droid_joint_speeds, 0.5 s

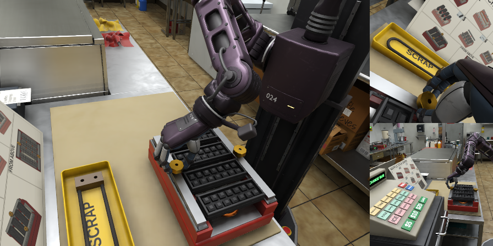R joints 130 7 -130 98 92 -69 114, 532 -20 116, 0 0 -100, 85 -52 0, 21, tips 13 22 104, 20 54 105, 5 55 105, -9 35 47, -18 35 43. Torso joints 537. Base. Camera 797 207 484, -62 -51 -60, -70 71 11

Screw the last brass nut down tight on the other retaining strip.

[-0.02, -0.33, -0.19, -0.46, 0.58, -0.33, 0.43, 0.68, -0.006, -0.065, 0.024, 0.004, 0.035, 0.010, 0.000, 0.035, 0.014, 0.000, 0.000, 0.000, 0.000, 0.000, 0.000, -0.003, 0.000, 0.000, 0.000]
